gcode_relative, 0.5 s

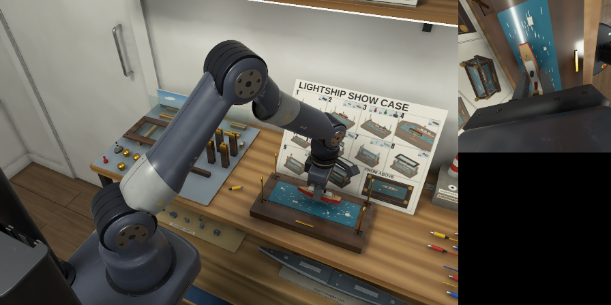R 484 -292 65, 0 0 -100, -100 -1 0, 25. Base. Camera -265 -458 877, 65 39 -66, 47 -88 -6

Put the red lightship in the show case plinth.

G91 G1 X2.7 Y0.5 Z-15.7 A0.0 B0.0 C0.0 S1.4
